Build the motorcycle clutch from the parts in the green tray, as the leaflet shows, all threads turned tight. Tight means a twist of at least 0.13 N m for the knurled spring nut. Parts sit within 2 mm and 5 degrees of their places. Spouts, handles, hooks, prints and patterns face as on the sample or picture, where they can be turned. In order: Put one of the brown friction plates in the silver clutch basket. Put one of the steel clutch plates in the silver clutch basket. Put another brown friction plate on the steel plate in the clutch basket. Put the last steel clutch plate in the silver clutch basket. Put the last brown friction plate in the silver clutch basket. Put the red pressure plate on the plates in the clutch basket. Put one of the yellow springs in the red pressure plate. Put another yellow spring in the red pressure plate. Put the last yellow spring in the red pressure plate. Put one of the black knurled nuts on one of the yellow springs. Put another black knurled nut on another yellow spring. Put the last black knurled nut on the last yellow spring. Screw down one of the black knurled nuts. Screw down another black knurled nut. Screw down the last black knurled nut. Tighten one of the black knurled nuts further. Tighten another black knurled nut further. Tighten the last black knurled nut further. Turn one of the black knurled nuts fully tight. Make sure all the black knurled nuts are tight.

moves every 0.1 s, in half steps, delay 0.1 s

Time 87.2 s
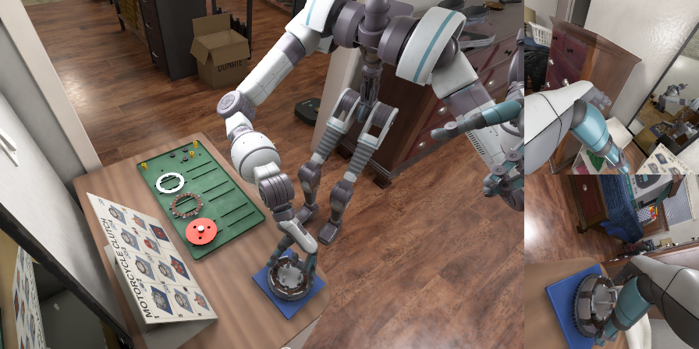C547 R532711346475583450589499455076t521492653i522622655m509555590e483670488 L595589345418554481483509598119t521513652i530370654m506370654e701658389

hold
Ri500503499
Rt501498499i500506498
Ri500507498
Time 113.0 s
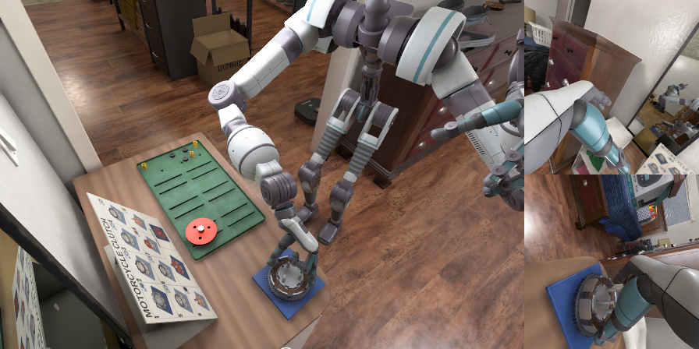C547 R532711346473580447588499453078t522491653i521625654m508554590e475660487 L595589345418554481483509598119t521513652i530370654m506370654e701658389

Rm500500502
hold
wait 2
R500484500t500504500i500496500
R499466501t500507500i500493500
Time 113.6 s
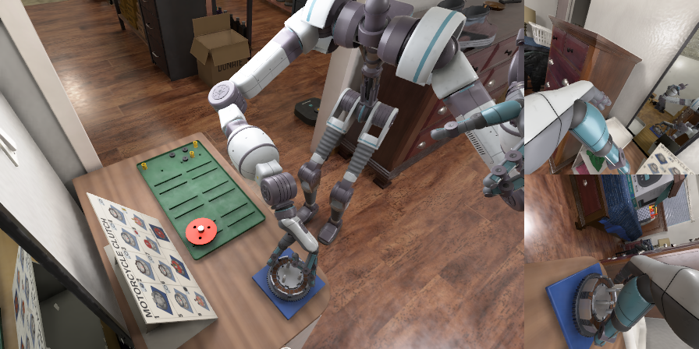C547 R532711346473580447588499453077t522491653i521624654m508554593e475660487 L595589345418554481483509598119t521513652i530370654m506370654e701658389

R488442508500504500500t500510500i500491500
R471432517501510501500t500511500i500491500
R446446529500516500500t500511500i500490500e465476533
R422474543500520500500t500511500i500489500
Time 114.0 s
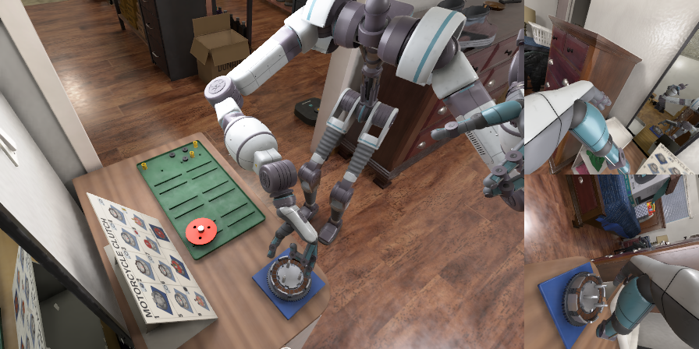C547 R527699348470580448586500449060t522503653i521613655m508554593e472656488 L595589345418554481483509598119t521513652i530370654m506370654e701658389

R410496550500520500500t500511500i500489500
R407504551500522500500t500510500i500489500
R407508551500522500500t499510500i500489500
R409508552501522501500t500509500i501489500
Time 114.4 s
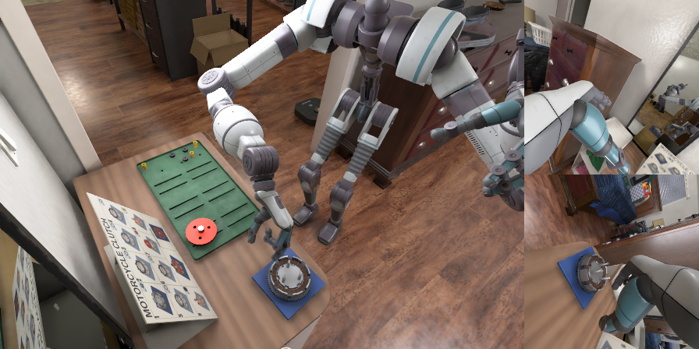C547 R508698359462580453577499436041t522516653i521599655m508554593e464655501 L595589345418554481483509598119t521513652i530370654m506370654e701658389

R407506551501522501500t500509500i501489500
R410508550501522501500t500509500i501489500
R407508550500522500500t500509500i500495500e478494562
R409508549500522500500t500504500
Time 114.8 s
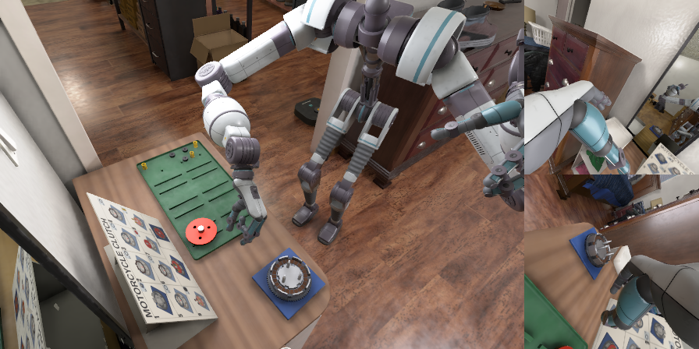C547 R488699370455580461566500425023t521526653i523586655m508554593e459656516 L595589345418554481483509598119t521513652i530370654m506370654e701658389

R409508549500522500500t500502499i500495499m500500499
R411514549501522501500i500498500m500500501
R417530546501522501500t500503500i500498500m500500501
R429548538501520501500t500504500i500497500m500500499
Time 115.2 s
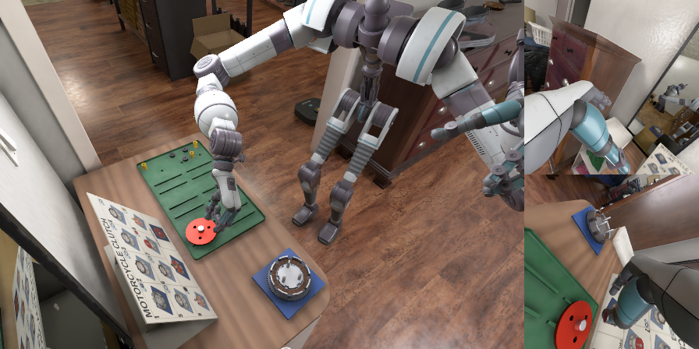C547 R468702382449580469553500415018t521530653i523583655m508554593e456655529 L595589345418554481483509598119t521513652i530370654m506370654e701658389

R453550525499514501500t500499500i500499500m500501500
R475542512499508501500t500501500m500501500
R493524505i500502500m500500501
R500508500i500501500
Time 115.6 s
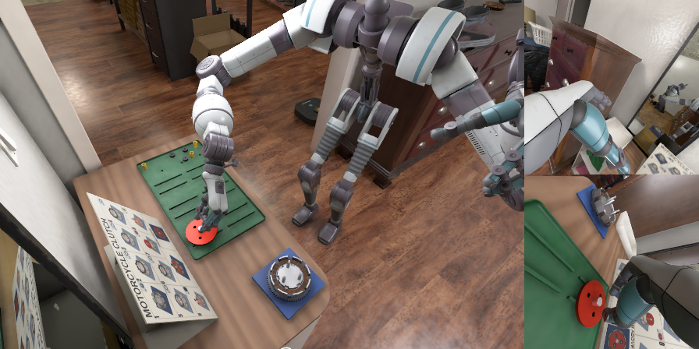C547 R459711387447580473545500411017t521531653i523582655m509555593e457659535 L595589345418554481483509598119t521513652i530370654m506370654e701658389

hold
hold
R500510500
R500520500
R500528500
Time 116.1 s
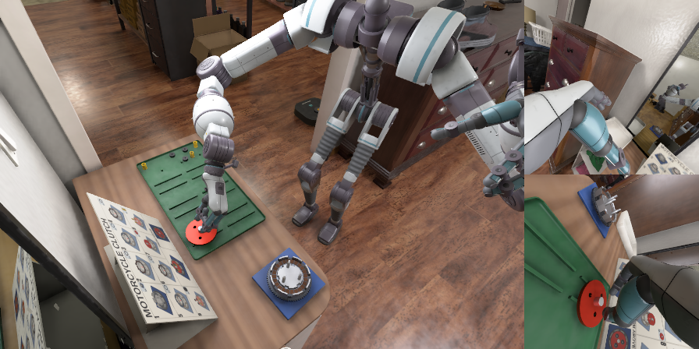C547 R459713387446580473545500411016t522533653i523583655m509555593e458661535 L595589345418554481483509598119t521513652i530370654m506370654e701658389

R500530500e504506498
R501526501
R500516500
hold
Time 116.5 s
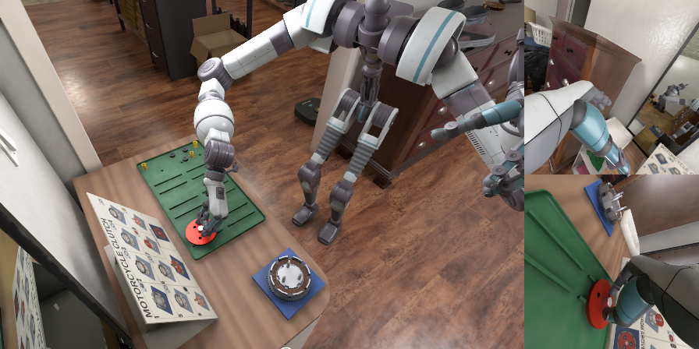C547 R459718386446580473545500411016t522533653i523583655m509555593e459662535 L595589345418554481483509598119t521513652i530370654m506370654e701658389

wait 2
R499502501t500503500i500498500
Rt500504500i501496500
Rt500504500
Rt500504500i501495500
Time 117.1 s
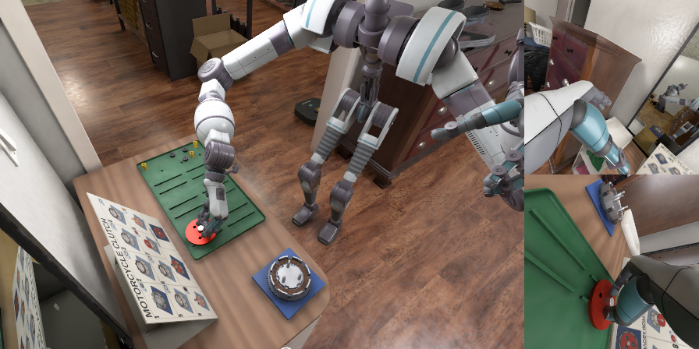C547 R459719387446580473545500411012t522535653i523582655m509554593e459662535 L595589345418554481483509598119t521513652i530370654m506370654e701658389

R499502501t499499500i500495500
Ri500495500
Ri501494500
Ri501494500
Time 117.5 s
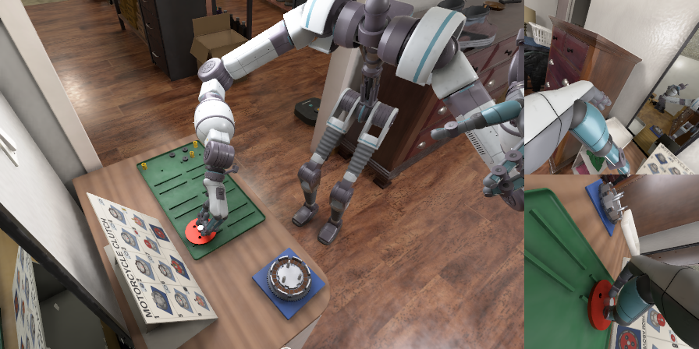C547 R459719387446580473545500411011t521535653i523578655m509554593e459662535 L595589345418554481483509598119t521513652i530370654m506370654e701658389

Ri501494500
Ri501493500
Rt500501500i501492499
Ri501492499
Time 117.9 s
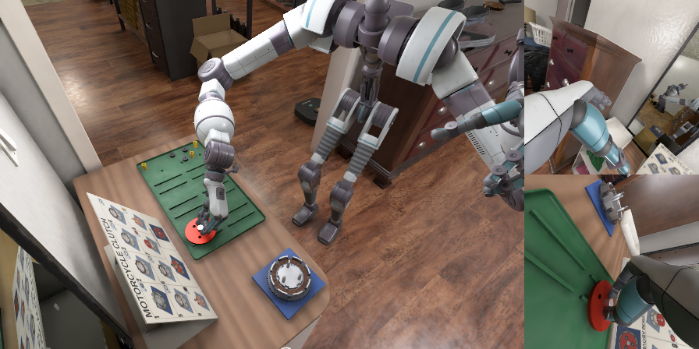C547 R459719387446580473545500411009t521534653i524573656m509554593e459662535 L595589345418554481483509598119t521513652i530370654m506370654e701658389

Rt501504499i501494498
Rt501510498i501492497m500500497
Rt501515497i502488496m500499496
Ri502488496
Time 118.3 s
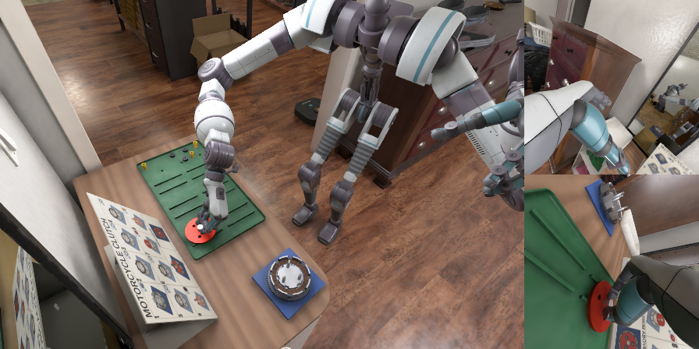C547 R459719387446580473545500411008t521534653i524570655m509554591e459662536 L595589345418554481483509598119t521513652i530370654m506370654e701658389

Rt501514497i502487496m500500496
Rm500500496
Rm500500496
Rm500500496
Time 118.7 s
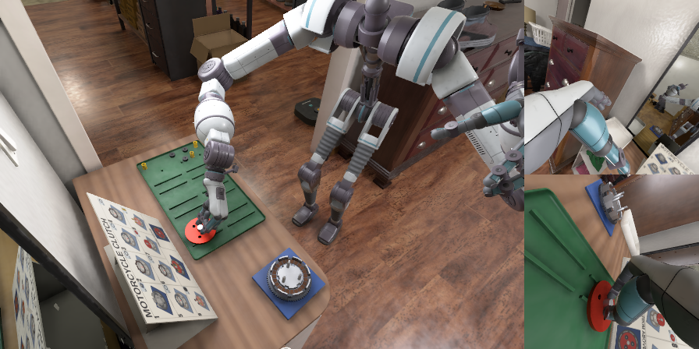C547 R459719387446580473545500411007t521535653i524570656m509554586e459662535 L595589345418554481483509598119t521513652i530370654m506370654e701658389

R500502500
R501492499m500500496
R503478497
R510452493500490500500t501511497i502489496m500500496
